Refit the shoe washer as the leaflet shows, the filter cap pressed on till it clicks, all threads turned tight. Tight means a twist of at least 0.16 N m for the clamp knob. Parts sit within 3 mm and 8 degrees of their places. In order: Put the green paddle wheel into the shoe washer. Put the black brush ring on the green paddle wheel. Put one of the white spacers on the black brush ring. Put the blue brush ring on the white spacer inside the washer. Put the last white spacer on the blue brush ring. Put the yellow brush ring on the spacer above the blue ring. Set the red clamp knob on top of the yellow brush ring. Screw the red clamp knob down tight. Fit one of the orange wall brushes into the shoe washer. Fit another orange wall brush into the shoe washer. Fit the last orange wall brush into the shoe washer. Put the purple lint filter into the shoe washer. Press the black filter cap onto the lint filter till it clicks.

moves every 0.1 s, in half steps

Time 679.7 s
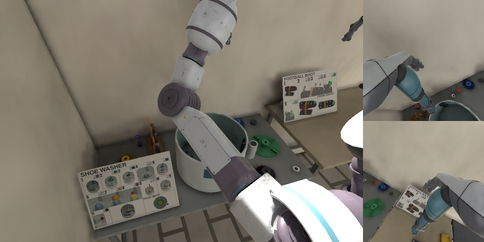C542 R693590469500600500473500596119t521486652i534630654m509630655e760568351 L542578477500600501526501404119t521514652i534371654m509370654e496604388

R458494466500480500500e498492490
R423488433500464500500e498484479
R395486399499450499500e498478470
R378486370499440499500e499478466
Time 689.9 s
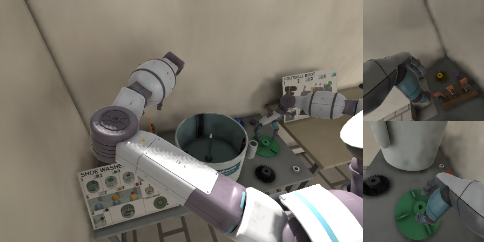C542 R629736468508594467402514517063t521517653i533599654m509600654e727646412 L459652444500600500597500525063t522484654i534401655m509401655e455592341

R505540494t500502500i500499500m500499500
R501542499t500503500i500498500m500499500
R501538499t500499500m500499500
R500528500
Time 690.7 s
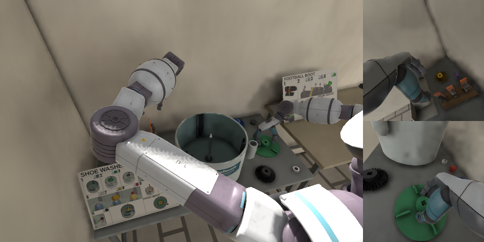C542 R629745467508594467402514517058t522519653i533597654m509598654e725651412 L459652444500600500597500525063t522484654i534401655m509401655e455592341

hold
Rt500501500i500499500m500499500
Rt500505500i500495500m500495500
hold
Rt500504500i500495500m500495500
Rt500504500i500495500m500495500
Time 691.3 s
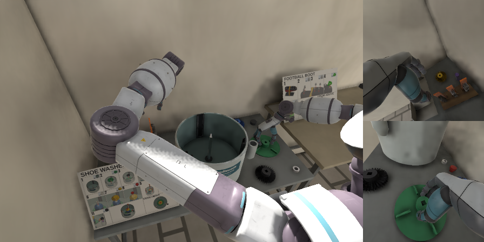C542 R629745467508594467402514517048t522523653i533592654m509592654e726651412 L459652444500600500597500525063t522484654i534401655m509401655e455592341

hold
Rt500504500i500496500m500499500
Rt500499500i500495500m500501500
Rt500503500i500499500m500498500
Rt500510498i500496499m500495499
Rt501518497i499494499m500492498
Rt501518496i499493498
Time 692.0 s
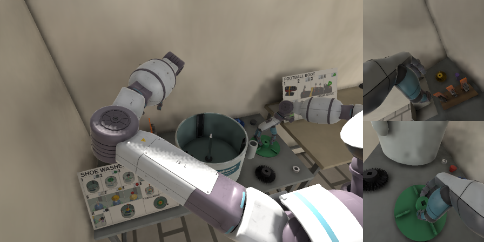C542 R629745467508594467402514517042t521526653i534588655m509589654e726651412 L459652444500600500597500525063t522484654i534401655m509401655e455592341

R500494500t501518496i499491498m500490497e499490504
R500464500500502500500e507476501
R500426503e517462497
R499398501500504500500e524452495
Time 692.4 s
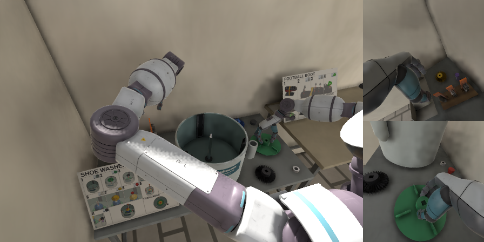C542 R629738467507594467402514518041t522527653i534588654m509589654e727647412 L459652444500600500597500525063t522484654i534401655m509401655e455592341

R499388499499506499500
R494384497499508499500
R490382499500508500500
R484386493500508500500e511456497
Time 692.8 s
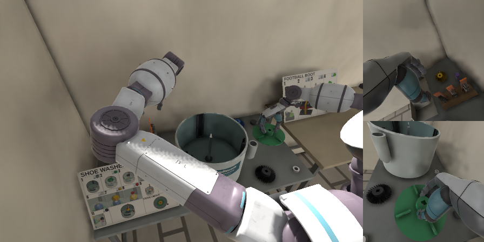C542 R628715467506594467404514522041t522527653i534588654m509589654e732638410 L459652444500600500597500525063t522484654i534401655m509401655e455592341

R477388492500508500500e510450498
R469390490499508501500e502452504
R460398484497506500500
R447400481499506499500
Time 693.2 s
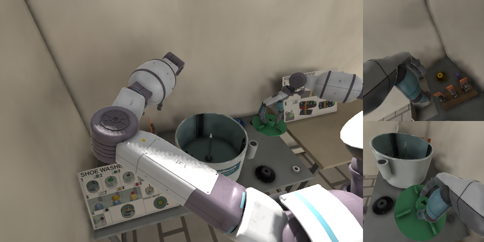C542 R623696465504594467405514527041t522527653i534588654m509589654e733629410 L459652444500600500597500525063t522484654i534401655m509401655e455592341

R438406478500506500500
R427418473500508500500e474464519
R418428470500508500500e463464525
R408442466500506500500e457468528
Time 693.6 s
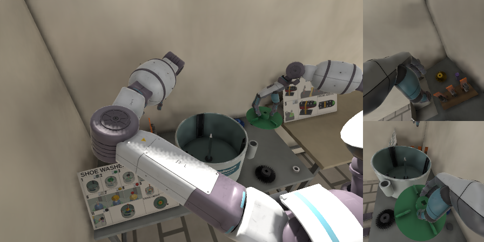C542 R607676459503594467406514532041t522527653i534588654m509589654e727622414 L459652444500600500597500525063t522484654i534401655m509401655e455592341

R404452465499506501500e447476533
R398466462499508501500e445480533
R395474463501508501500t502517496e439478533
R395484460501506501500e433480533
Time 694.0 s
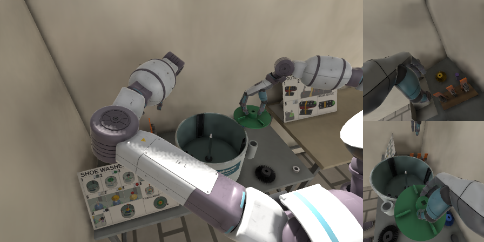C542 R590669453502594466408515536041t522527653i534588654m509589654e716617421 L459652444500600500597500525063t522484654i534401655m509401655e455592341

R395490460501506501500e429482532
R394498458499508501500e425482531
R393498460500508503500e420484530
R394502461501508501500e416488528
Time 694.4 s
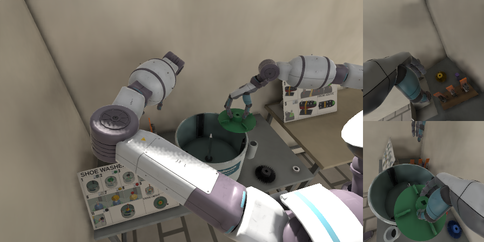C542 R568667445500594466410515541041t522527653i534588654m509589654e700613428 L459652444500600500597500525063t522484654i534401655m509401655e455592341

R394500461501508501500e410486526
R393502460501506501500e412484521
R398510460501506501500e409490519
R411524466501506501500e421496514
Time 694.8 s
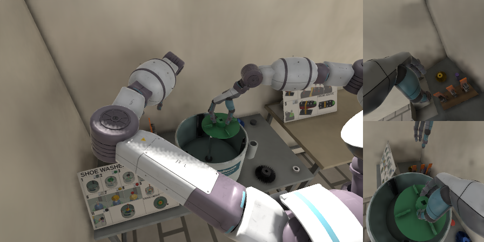C542 R543669436498594466412515545041t522527653i534588654m509589654e681610433 L459652444500600500597500525063t522484654i534401655m509401655e455592341

R430534473501506501500
R458538486
R486536495
R503522503500502503500
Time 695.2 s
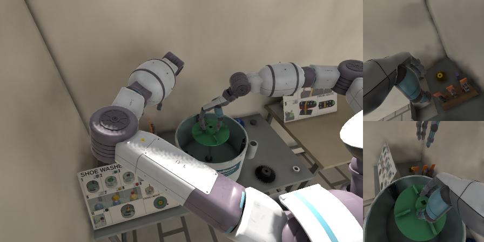C542 R533676432498594467413515548041t522527653i534588654m509589654e672612434 L459652444500600500597500525063t522484654i534401655m509401655e455592341

hold
hold
hold
hold
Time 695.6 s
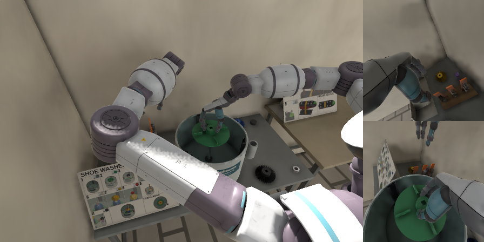C542 R534677432496594466414514548041t522527653i534588654m509589654e673613434 L459652444500600500597500525063t522484654i534401655m509401655e455592341

hold
hold
R500498500
hold
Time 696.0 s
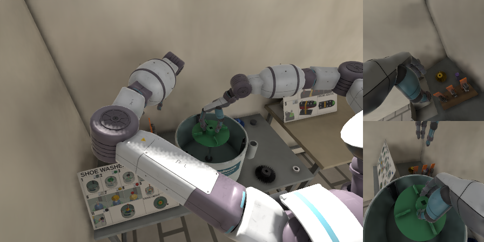C542 R534677432496594466414514548041t522527653i534588654m509589654e673613434 L459652444500600500597500525063t522484654i534401655m509401655e455592341

R501502499503500500500
R507506498504498501500
R507508498504498501500
R504510498
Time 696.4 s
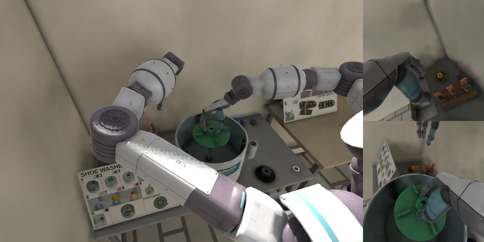C542 R534678432496595469413512548041t522527653i534588654m509589654e674614434 L459652444500600500597500525063t522484654i534401655m509401655e455592341

R501510499
R500512500
R500512500
R500512500e500498500
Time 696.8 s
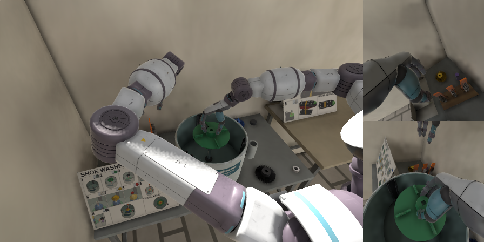C542 R535681432496595469413512548041t522527653i534588654m509589654e674615434 L459652444500600500597500525063t522484654i534401655m509401655e455592341

R500510500
R500510500
R500510500
R500510500
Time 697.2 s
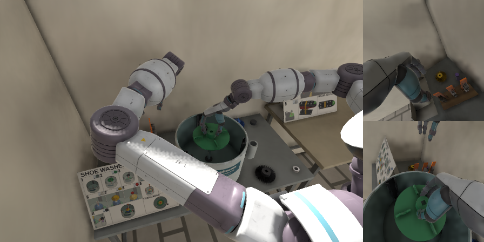C542 R535683432496595469413512548041t522527653i534588654m509589654e673615434 L459652444500600500597500525063t522484654i534401655m509401655e455592341

R500510500
R500512500
R500510500
hold
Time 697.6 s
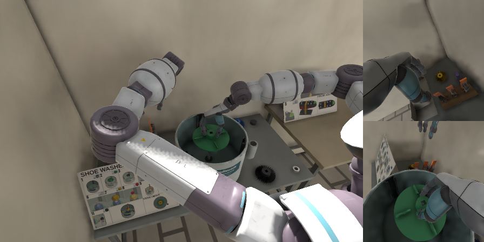C542 R534686432496595469413512548041t522527653i534588654m509589654e673617434 L459652444500600500597500525063t522484654i534401655m509401655e455592341

Rt500517497
hold
hold
R500526500
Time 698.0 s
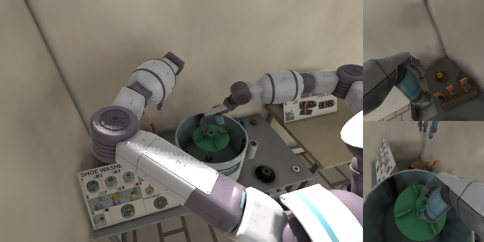C542 R534686432496595469413512548041t522527653i534588654m509589654e673617434 L459652444500600500597500525063t522484654i534401655m509401655e455592341

R500556500
R500578500e496538502
R500580500e494536500
R500582500e494540500
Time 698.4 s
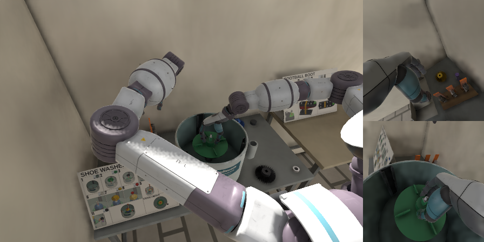C542 R534701432496595469413512548041t522527653i534588654m509589654e672624435 L459652444500600500597500525063t522484654i534401655m509401655e455592341

R501584499501500501500e494544500
R500582500e493546499
R499580499e491546497
R499576499e493546496
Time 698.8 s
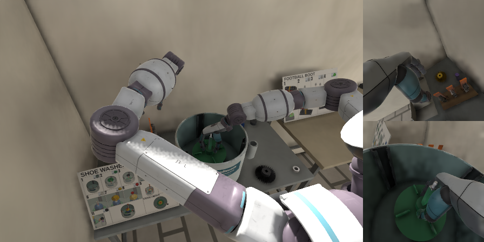C542 R534718432496595469413512548041t522527653i534588654m509589654e670633434 L459652444500600500597500525063t522484654i534401655m509401655e455592341

R501572499e493542496
R500554500e494530497
R500540500e497522497
R500522500e499514499
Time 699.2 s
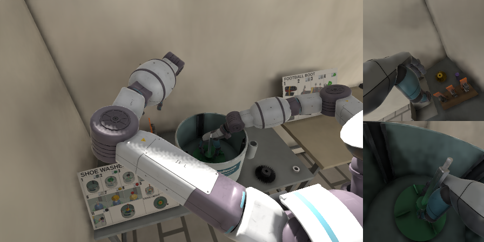C542 R534729432496595469413512548041t522527653i534588654m509589654e669640434 L459652444500600500597500525063t522484654i534401655m509401655e455592341

R500506500e500502500
Re500498500
hold
R500500500t501513498i499493499m500493498
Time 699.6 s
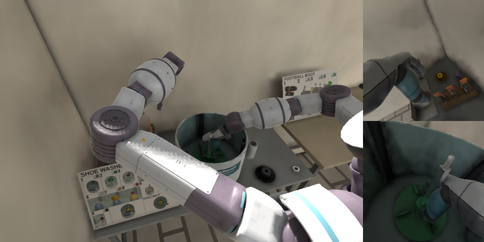C542 R534729432496595469413511548041t522527653i534588654m509589654e669641434 L459652444500600500597500525063t522484654i534401655m509401655e455592341

R500502500t500504500i500498500m500497500
Rt500499500i500501500m500501500
R500500500
R500490500t500499500i500501500
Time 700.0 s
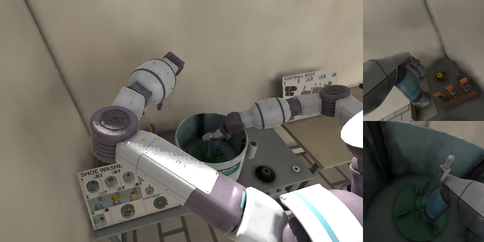C542 R534729432496595469413512548045t522525653i534589655m509591655e669641434 L459652444500600500597500525063t522484654i534401655m509401655e455592341

R500456500i500501500m500501500
R500418500t500497500i500503500m500503500e511452505
R501394501t500494500i500507500m500507500e514438505
R501388499t500492500i500509500m500508500e513436504
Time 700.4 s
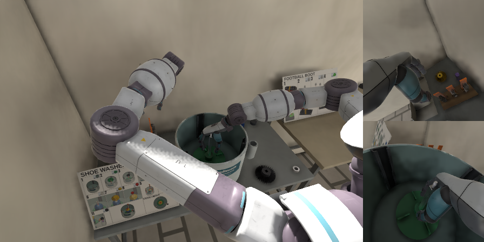C542 R535713432495595470413511548054t522521653i534594655m509596655e671633434 L459652444500600500597500525063t522484654i534401655m509401655e455592341

R500384500e513436501
R500384500e511438500
R499384501e510438498
R503388500e510444498
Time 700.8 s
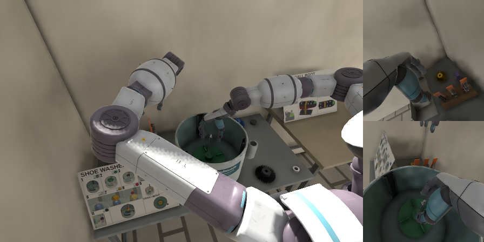C542 R534689432495595470413511548062t522517653i534599655m509599655e673620434 L459652444500600500597500525063t522484654i534401655m509401655e455592341

R520396497499498501500e527450495
R545414490499494501500e551458490
R574440482500490503500
R600470475501490501500
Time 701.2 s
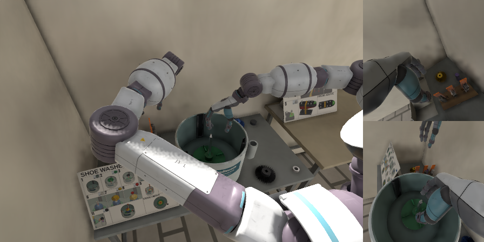C542 R545673429495595470411509544063t522516653i534599655m509600655e683611432 L459652444500600500597500525063t522484654i534401655m509401655e455592341

R614494472499490501500
R614498475499488501500e611512467
R614502475499488501500e612508459
R614502472499488501500e606510454
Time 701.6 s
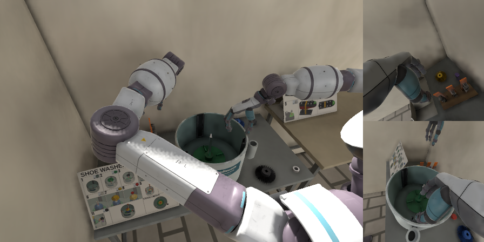C542 R565673424495595470408507538063t522516653i534599655m509600655e706613426 L459652444500600500597500525063t522484654i534401655m509401655e455592341

R614502472499488501500e610514447
R614502472499488501500e607520441
R614502472499488501500e605514434
R614504472499488501500
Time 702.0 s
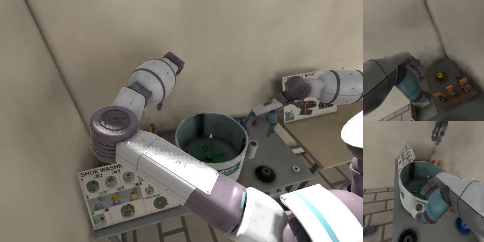C542 R588673418496595470405505531063t522516653i534599655m509600655e728616413 L459652444500600500597500525063t522484654i534401655m509401655e455592341

R614502472499488501500
R609508474499488499500
R586538479499488499500
R556574487497488500500e538528462
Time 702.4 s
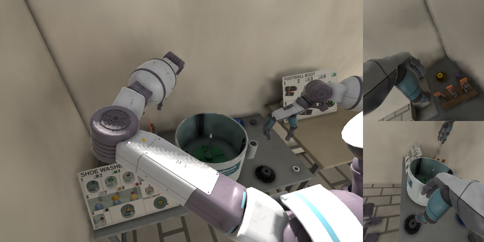C542 R611677412497596471403504522063t522516653i534599655m509600655e747621398 L459652444500600500597500525063t522484654i534401655m509401655e455592341

R527604495499488501500e514534485
R508614500499488501500e499538501
R500618500499488501500e489538512
R500618500500490503500
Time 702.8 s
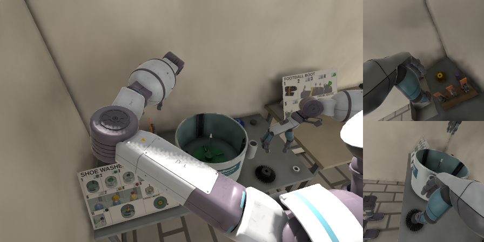C542 R613697412498595469401502515063t522516653i534599655m509600655e747628397 L459652444500600500597500525063t522484654i534401655m509401655e455592341

R501616499500490503500
R501614499500490503500
R501608499501490501500e478540515
R499596499501490501500e482534513
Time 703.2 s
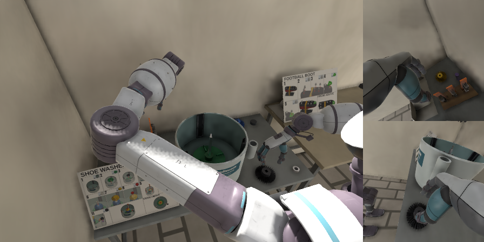C542 R613720412498595469400501508063t522516653i534599655m509600655e744638400 L459652444500600500597500525063t522484654i534401655m509401655e455592341

R499572501e486528509
R500552500501498501500e490522505
R500526500
hold
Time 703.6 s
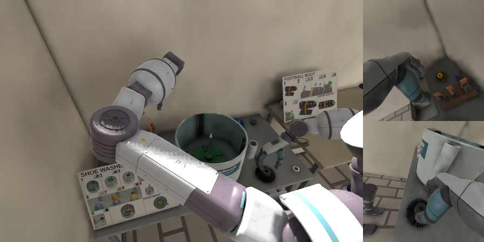C542 R613732412498595470400500505063t522516653i534599655m509600655e741642401 L459652444500600500597500525063t522484654i534401655m509401655e455592341

hold
hold
hold
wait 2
R500514503t500503500m500499500
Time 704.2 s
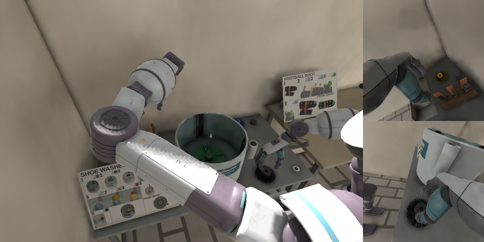C542 R613732412498595470400500505063t522516653i534599655m509600655e741642401 L459652444500600500597500525063t522484654i534401655m509401655e455592341

R499528504t500507500i500498500m500498500
R500540503t500502500
R499542501t500502500
R500538500t499498500m500499500
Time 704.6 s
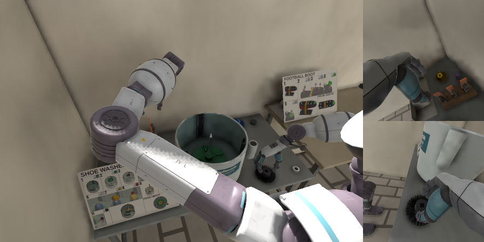C542 R613739413498595470400500505057t522520653i534598655m509598655e740646402 L459652444500600500597500525063t522484654i534401655m509401655e455592341

R500528497i500499500
R500516500
R500510500
hold
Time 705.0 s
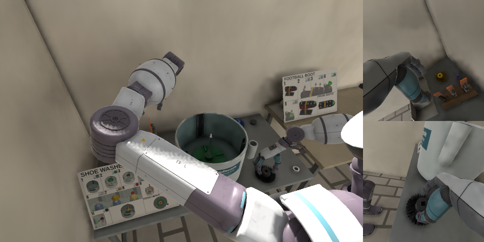C542 R612743412498595470400499505057t521519653i534597655m509596654e739648402 L459652444500600500597500525063t522484654i534401655m509401655e455592341

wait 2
Rt500503500i500496500m500497501
Rt500505500i500495500m500496501
Ri500495500
Rt500504500i500495500m499495500
